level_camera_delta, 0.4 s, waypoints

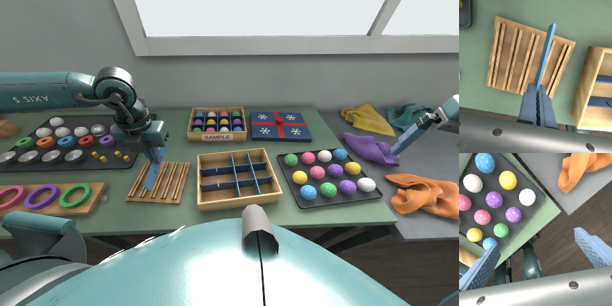R 428 247 207, 0 100 -1, 88 0 -47, 110. L -214 341 283, -1 100 0, 100 1 1, 2. Base. Head 8 48. Camera 460, 0 74 67, 100 0 0

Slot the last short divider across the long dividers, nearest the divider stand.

R500500500 L657503492500486498498 B500500500
